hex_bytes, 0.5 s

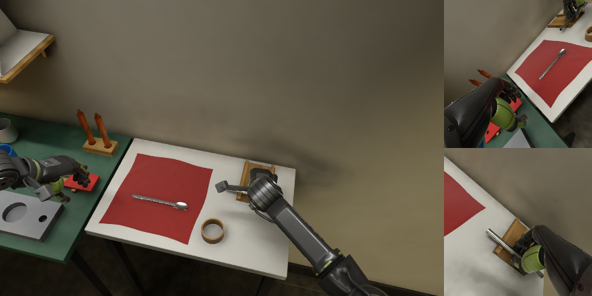R 121 791 500, 1 100 7, 14 -7 99, 8, tips 16 35 124, 21 58 125, 4 58 125, -13 55 122, -28 55 109. L -353 694 439, 0 100 -1, -48 -1 -88, 40, tips 15 -20 124, 21 -74 126, 4 -75 125, -12 -75 122, -28 -77 109. Base. Camera 1666, 3 76 65, 100 -3 0

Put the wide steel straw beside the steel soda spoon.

82C803765800800800FFF800800800800800800800800800800800800800800800800800800800800800948800800800800800800800800800800800800800800800800800800
